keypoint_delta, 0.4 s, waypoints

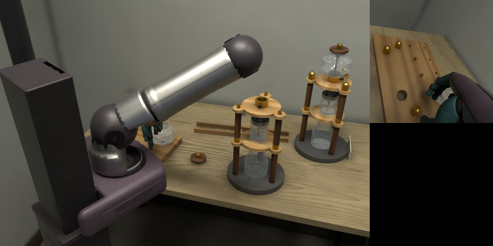R -149 747 1100, 0 100 0, -24 0 97, 38, tips 15 21 124, 24 73 125, 7 74 126, -10 40 66, -21 39 60. Base. Camera 848, -2 52 85, 100 3 0

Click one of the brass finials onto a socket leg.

R499556499499500504501500495t500500500i500500500m500499500r500501500l501500500 B500500500
